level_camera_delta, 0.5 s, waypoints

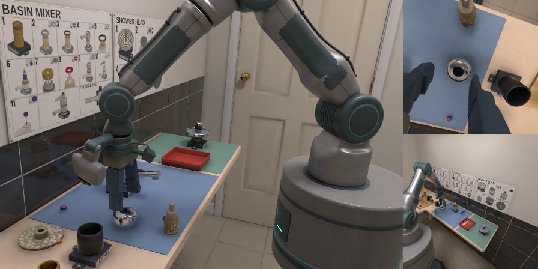R -172 403 698, -1 100 0, -30 0 -96, 68. Base. Camera 472, 2 30 95, 100 -7 0

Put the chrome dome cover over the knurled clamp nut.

R503547497500500500500 B500500500
